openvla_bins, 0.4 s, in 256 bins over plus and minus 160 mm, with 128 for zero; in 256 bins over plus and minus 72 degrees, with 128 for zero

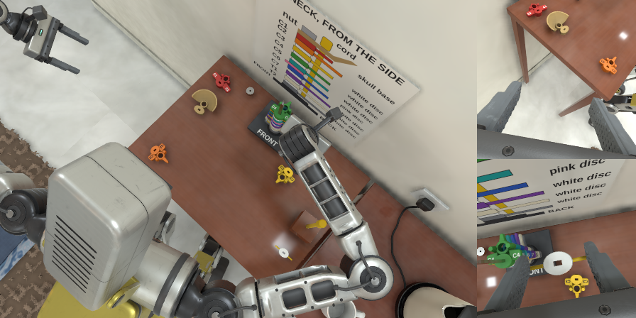R 187 -69 893, 33 -18 93, 76 63 -15, 64. L -440 -285 960, 67 28 69, -17 96 -23, 80. Base. Camera 1117, 0 -23 -97

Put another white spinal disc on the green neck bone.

85 82 108 127 127 128 118 128 128 128 128 128 128 185 128 128 128
